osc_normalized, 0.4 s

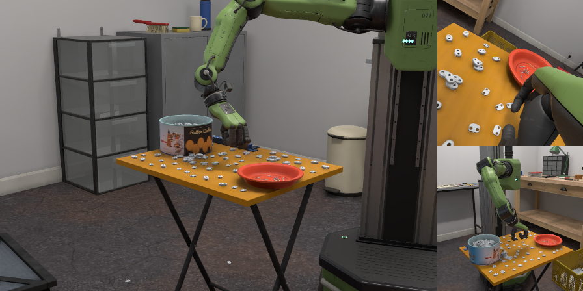R 375 -471 44, -7 3 -100, 56 83 -1, 11, tips 17 29 106, 18 66 107, 6 44 74, -10 40 66. Base. Camera 1883 -45 444, -93 -29 -24, -30 95 1

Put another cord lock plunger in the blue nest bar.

[-0.001, 0.000, -0.125, 0.001, -0.001, -0.001, 0.77, 0.000, 0.000, 0.000, 0.000, 0.000, 0.000, 0.000, 0.000, 0.000, 0.000, 0.000, 0.000, 0.000, 0.000, 0.000]
